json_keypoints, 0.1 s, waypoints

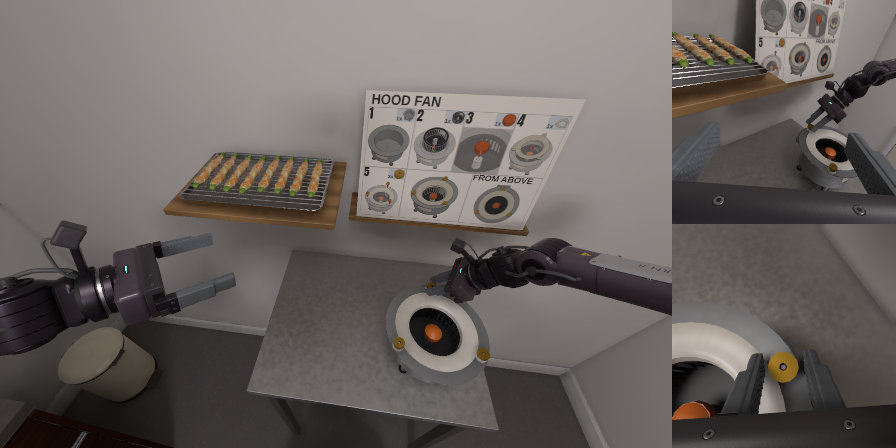R 531 -263 159, 31 48 -82, 85 -53 1, 34. L 393 194 447, 56 -79 -22, -79 -60 14, 110. Base. Head 0 44. Camera 136 0 775, 72 0 -70, 0 -100 0
{"right": {"points": [493.7, -320.7, 257.0, 508.2, -248.5, 158.5, 554.0, -277.2, 159.0]}, "left": {"points": [325.7, 289.6, 473.4, 342.3, 155.2, 456.1, 444.7, 233.1, 437.4]}, "base": [0.0, 0.0, 0.000], "head": [0.005, 0.768]}

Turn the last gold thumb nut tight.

{"right": {"points": [522.9, -330.1, 256.4, 504.0, -258.8, 157.9, 557.8, -264.6, 158.2]}, "left": {"points": [325.4, 290.1, 473.2, 342.0, 155.8, 456.0, 444.4, 233.7, 437.4]}, "base": [0.0, 0.0, -0.001], "head": [0.005, 0.772]}
